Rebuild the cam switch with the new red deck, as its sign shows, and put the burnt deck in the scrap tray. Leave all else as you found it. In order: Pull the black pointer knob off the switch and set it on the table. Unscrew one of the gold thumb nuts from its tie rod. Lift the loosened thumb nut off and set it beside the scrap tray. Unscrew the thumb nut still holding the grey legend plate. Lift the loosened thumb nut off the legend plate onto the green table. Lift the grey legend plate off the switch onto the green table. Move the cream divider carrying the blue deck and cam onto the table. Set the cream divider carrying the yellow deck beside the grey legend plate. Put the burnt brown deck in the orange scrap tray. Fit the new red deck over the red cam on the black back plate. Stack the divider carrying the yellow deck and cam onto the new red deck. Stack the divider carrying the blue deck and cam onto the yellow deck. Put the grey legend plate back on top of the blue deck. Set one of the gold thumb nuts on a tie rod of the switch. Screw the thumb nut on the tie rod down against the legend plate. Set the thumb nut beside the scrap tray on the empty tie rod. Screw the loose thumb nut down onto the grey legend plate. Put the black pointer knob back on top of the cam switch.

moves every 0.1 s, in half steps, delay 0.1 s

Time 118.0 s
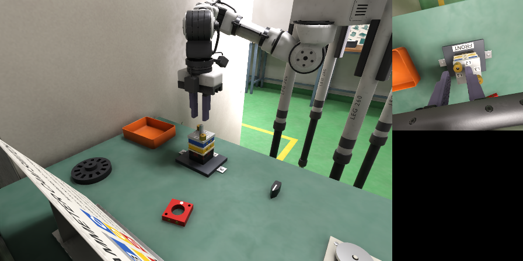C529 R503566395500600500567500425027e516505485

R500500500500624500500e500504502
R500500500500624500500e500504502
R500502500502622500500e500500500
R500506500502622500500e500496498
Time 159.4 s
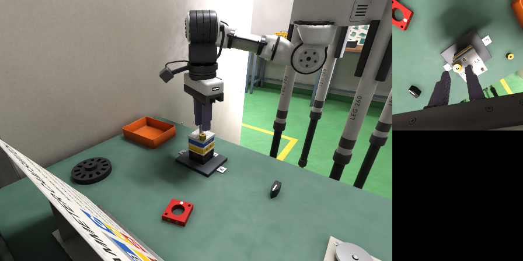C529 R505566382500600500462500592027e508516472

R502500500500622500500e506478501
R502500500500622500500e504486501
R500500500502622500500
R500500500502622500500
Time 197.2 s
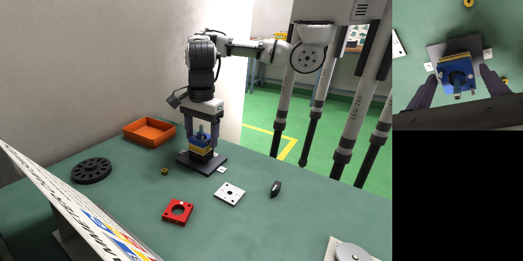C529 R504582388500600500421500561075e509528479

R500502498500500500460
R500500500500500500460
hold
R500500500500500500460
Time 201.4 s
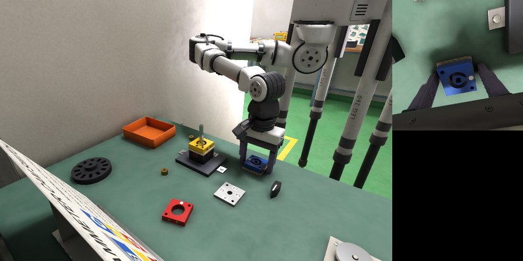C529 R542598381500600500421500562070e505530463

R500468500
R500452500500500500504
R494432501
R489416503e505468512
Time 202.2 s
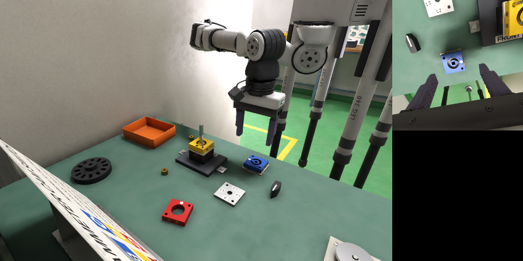C529 R536571382500600500421500561074e507518469

R420456517
R411472519
R407486518
R409498519
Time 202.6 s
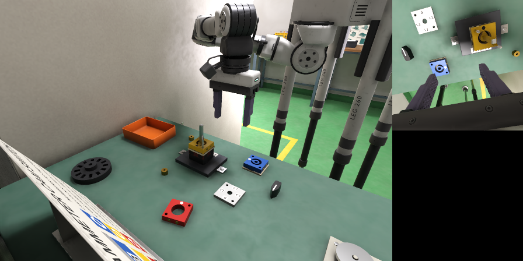C529 R521563385500600500421500561074e509517474

R424514516
R446530510
R472560504
R491582502
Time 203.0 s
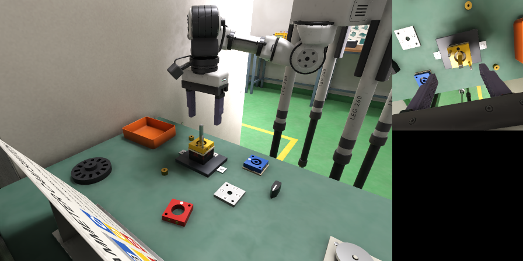C529 R504567388500600500421500561074e509522478

R500586500
R502576500
R502554499
R502532500
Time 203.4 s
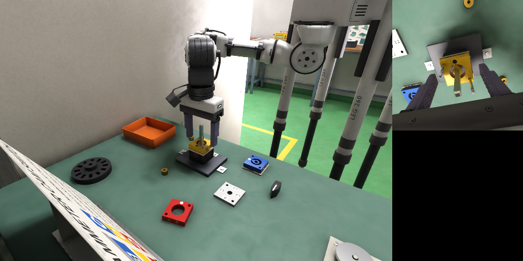C529 R504582388500600500421500561074e509528479

hold
R500502500
hold
R500500500
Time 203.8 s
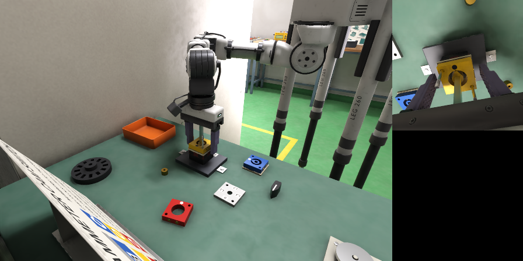C529 R504586388500600500421500561074e508530479

R500500500500500500460
R500500500500500500460
R500500500500500500460
hold
R500500500500500500460
R500500500500500500490
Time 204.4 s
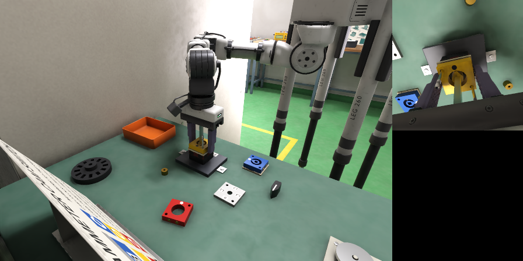C529 R504586388500600500421500561055e508530479

R500498500500500500490
R500488500500500500490
R500476500
R500460500
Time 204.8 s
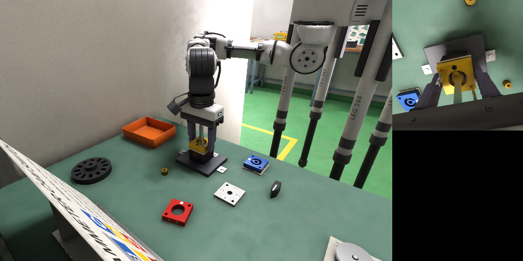C529 R504584388500600500421500561055e509529479

R500448500
R500444500
R498444500
R498444500
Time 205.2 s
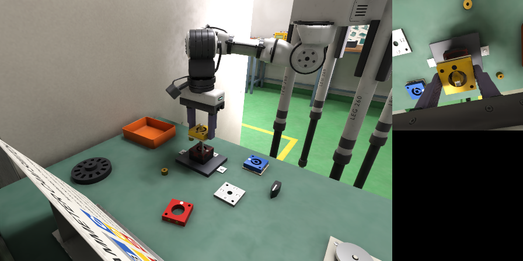C529 R504574388500600500421500561055e509525479

R502444499
R513454491
R526466479
R549486460
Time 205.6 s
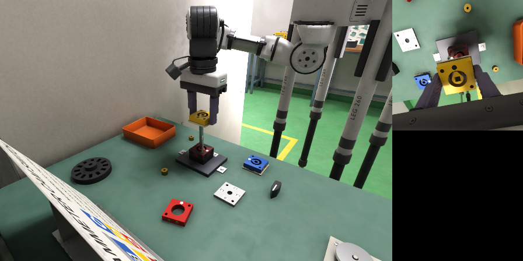C529 R507563386500600500421500561055e509518476

R567506446
R576526440
R574542442
R564562450
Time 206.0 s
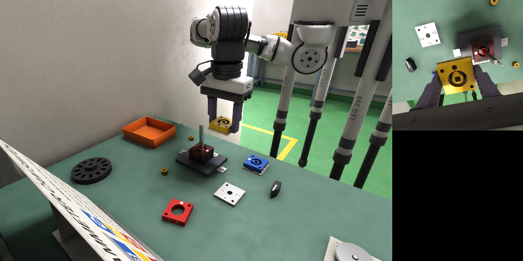C529 R520566376500600500421500561055e507517467

R551578459
R538590470
R527594482
R515586489
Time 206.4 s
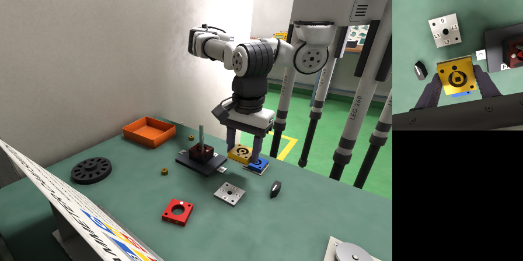C529 R531586368500600501421500562055e505526455

R507568496
R502546499
R500528500
R500514500
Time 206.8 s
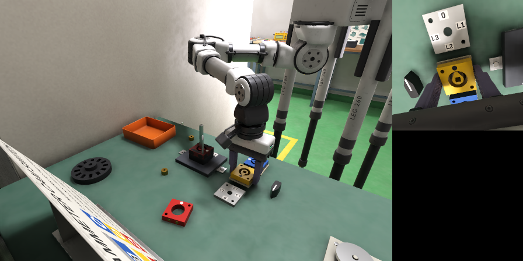C529 R532596367500600500421500561055e504531454

R500508500
R500504500
R500504500
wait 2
R500502502500500500515
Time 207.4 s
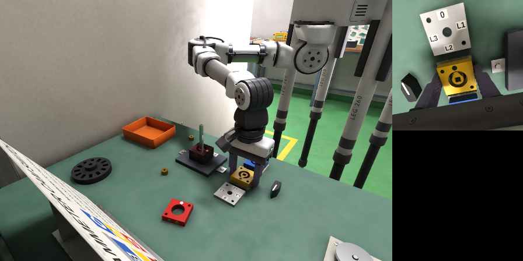C529 R532598367500600500421500561055e504532453

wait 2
R500500500
R500494500
R500482500
R500466500
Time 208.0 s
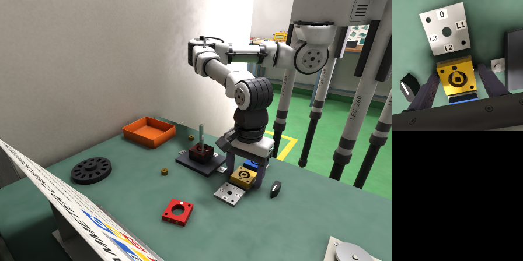C529 R532598367500600500421500561070e504531454

R498452501
R495428503
R488406507
R475400519500500500503
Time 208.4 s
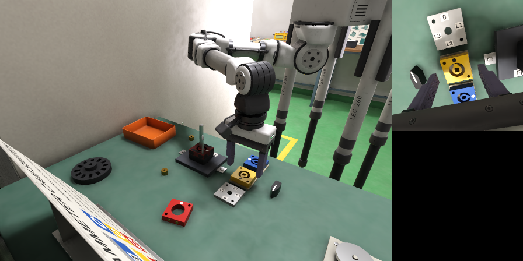C529 R531587368500600500421500562070e505526455

R462408530e507468537
R446424542e508480551
R431442553e511482563
R423464562e513492565
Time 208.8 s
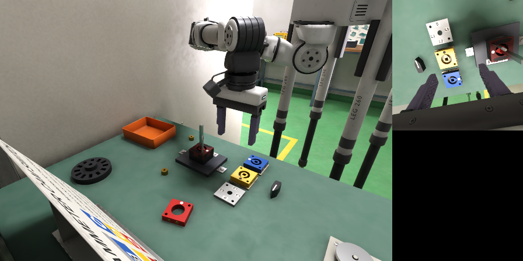C529 R524568373500600500421500562073e506518462

R421484563
R433506554
R449528539
R472552520
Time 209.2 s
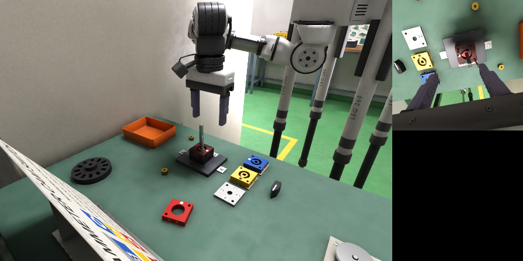C529 R508563386500600500421500561073e509519476

R490568506
R500576500
R502574499
R502562500
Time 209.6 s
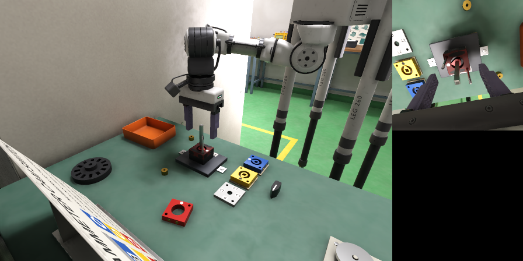C529 R504576388500600500421500561073e509526479

R500546500
R500530500
R500518500
R500510500
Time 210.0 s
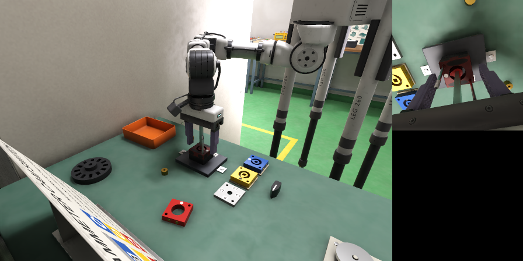C529 R504588388500600500421500562073e508531479

hold
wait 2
R500498500500500500460
R500500500500500500460
R500500500500500500460
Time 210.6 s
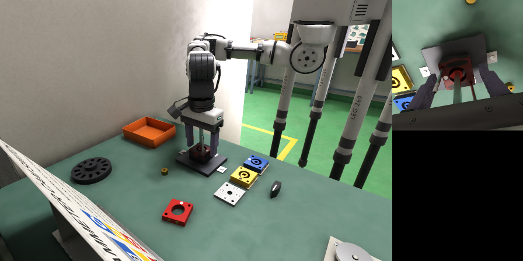C529 R504588388500600500421500562073e508531479

hold
R500500500500500500460
R500500500500500500460
R500500500500500500490
R500500500500500500490
R500488500500500500490
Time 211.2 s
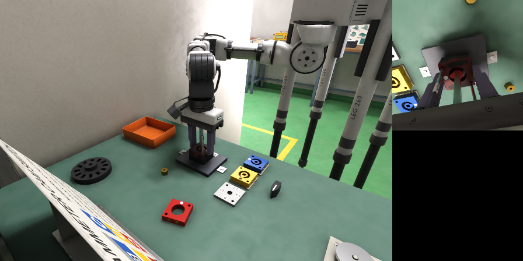C529 R504588388500600500421500562051e508531479

R500470500
R500446500
R500424500
R500412500
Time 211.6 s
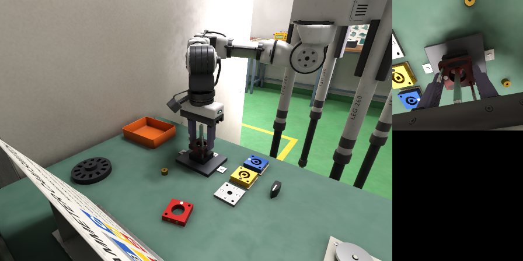C529 R504582388500600500421500562051e509528479

R498408500
R489422510500502500500
R473446524500506500500
R453470542500510498500
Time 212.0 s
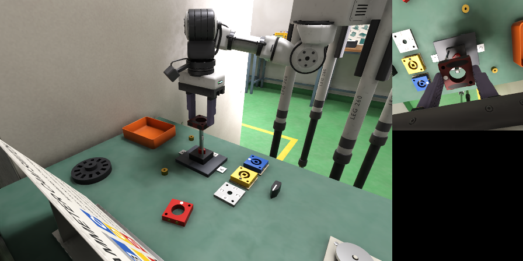C529 R503563390500600500422500562051e510518480

R435490556500512498500
R424498566500514500500
R421502569500514502500
R421502571500512502500
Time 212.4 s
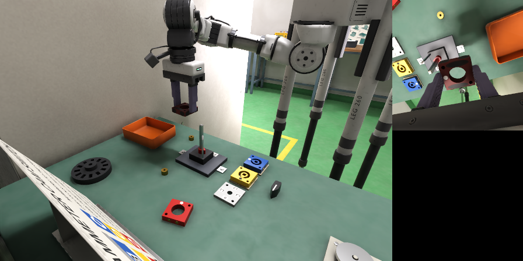C529 R490560400501600500427501568051e513519486

R421506569502512500500
R424514568502512500500
R426528566500512500500
R434548558500512500500
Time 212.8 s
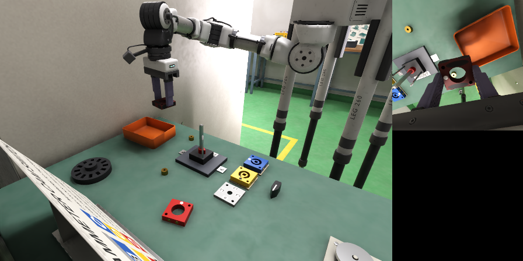C529 R474561414500600500433500575051e515520493

R447570547500512500500
R461586532501510502500
R477594519501508502500
R492588508500506500500
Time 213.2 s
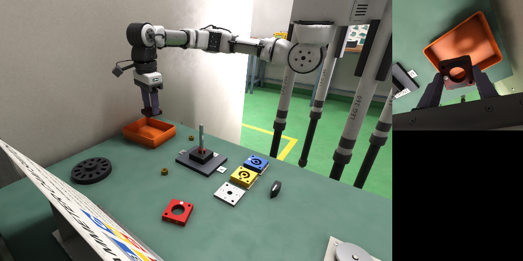C529 R461578425500600500441500580051e516530497

R500574502
R500558500
R500540500
R500526500
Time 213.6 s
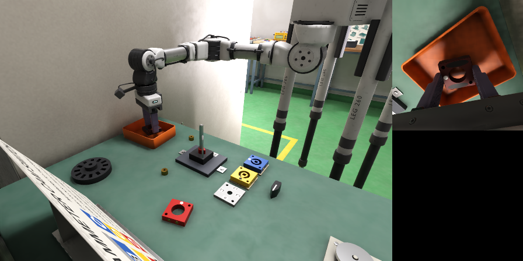C529 R460593426501600500442500582051e516536497

R500516500
R500510500
R500506500500500500500
hold
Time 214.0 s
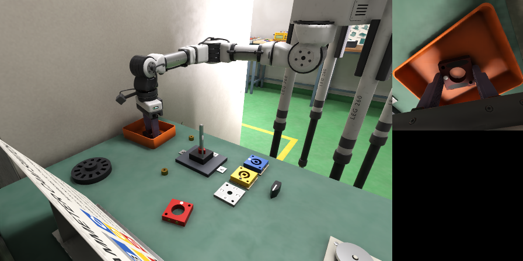C529 R460595426500600500442500582051e516537497

hold
R500504498500500500517
R500502500
hold
R500498500
R502486499
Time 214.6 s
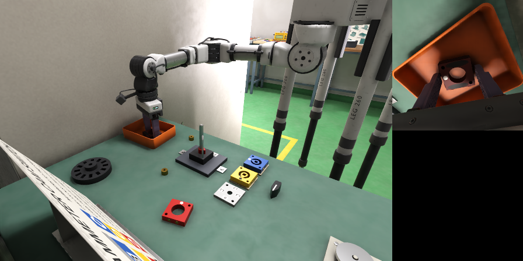C529 R460595426500600500442500582066e516537497

R500472498
R500452500
R500440498500502500504
R507446479500510500500e495478488
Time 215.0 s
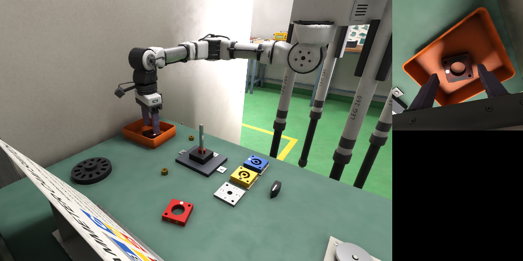C529 R460588426500600500442500582072e516534497

R513462456500518500500e486488474
R523482430500524500500
R530492411500526500500
R534502403500528500500
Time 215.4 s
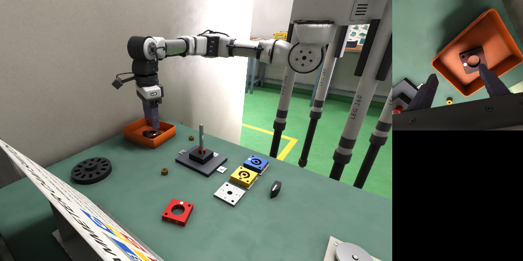C529 R464581414500600500454500589072e514530492

R532500403500530500500
R532500403500530500500
R532500403500528500500
R532500403500528500500
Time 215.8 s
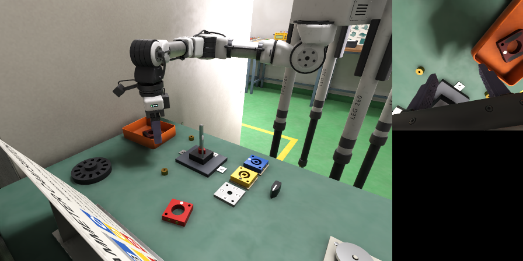C529 R471581394500600500475500597072e508529479

R532500403500528500500
R532500401500530500500
R532502403500530500500
R532502403500528500500
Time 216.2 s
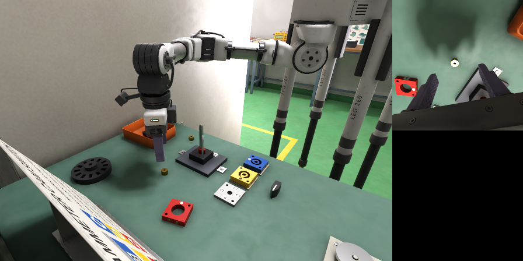C529 R480581370500600500499500600072e505528457

R532500403500528500500
R534502403500528502500
R531508405500528502500
R529530416500528500500
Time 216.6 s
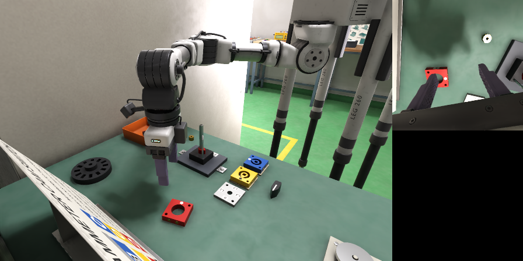C529 R486581352500600500517500599072e505528443

R523550431500526500500
R514554458498518501500
R506544483498510501500
R501526496
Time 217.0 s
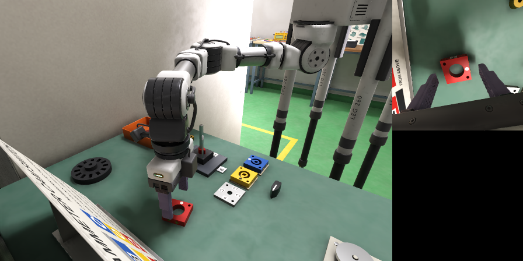C529 R490591340500600500533500594072e507532429

R500508500500502500500
hold
hold
hold
hold
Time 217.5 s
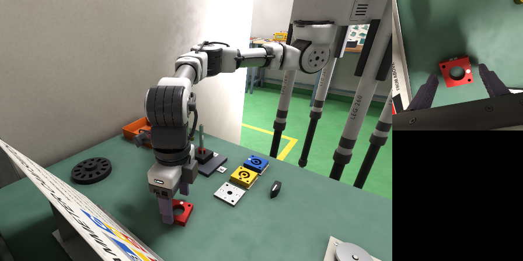C529 R490593340500600500534500594072e507533429

R503506497
R503512495500498500500
R503516497
R500514500
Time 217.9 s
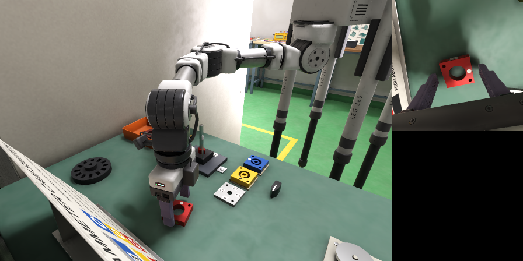C529 R491594339500600500533500594072e508534428

hold
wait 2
R500500500500500500460
R500500500500500500460
R500500500500500500460
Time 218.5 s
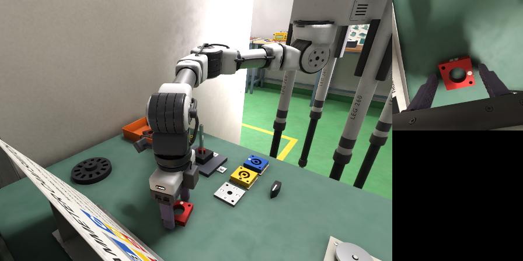C529 R491596339500600500533500594072e508535428

hold
R500500500500500500460
R500500500500500500490
R500494500500500500490
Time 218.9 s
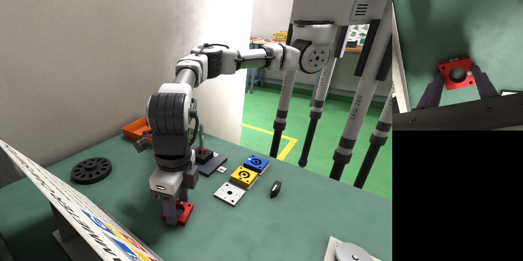C529 R491596339500600500533500594051e508535428

R500484500500500500490e500498502
R500466500500510500500e500492500
R501448502500526500500
R503430513500548500500
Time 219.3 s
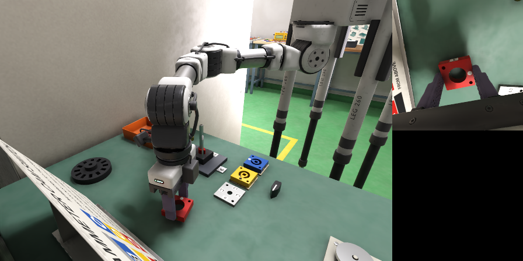C529 R491591339500600500538500592051e508534429

R506414526500570500500
R512410544500584500500
R517418564502594500500
R524436580502598500500
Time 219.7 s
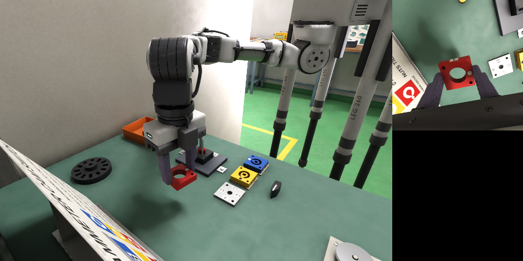C529 R493571348500600500585501553051e506523438

R525454591500598500500
R527470599500594500500
R529482602500588498500
R529490602500584498500
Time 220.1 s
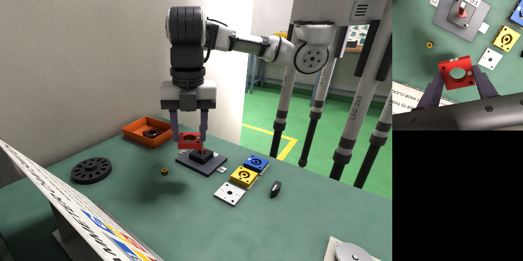C529 R498564366499600499600501494051e506517454

R529496600500580498500
R525500584502566499500
R518502560502546499500
R510502533500526500500
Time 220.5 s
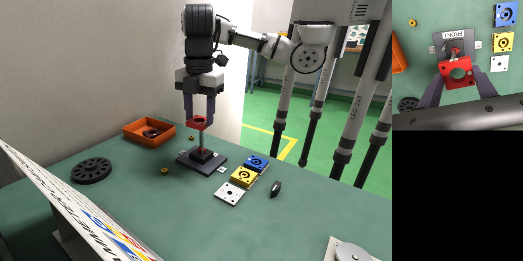C529 R504564387500600500582500442051e510513477

R505500514500512500500
hold
hold
hold
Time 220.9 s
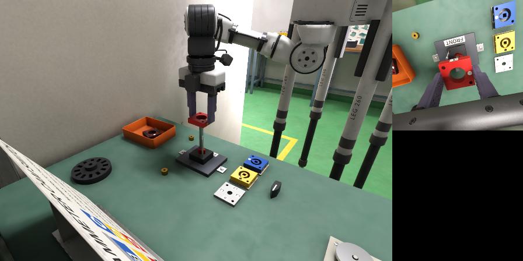C529 R504564388500600500578500438051e511512479

R498514500500498500500
R496528499
R499534498
R500530498
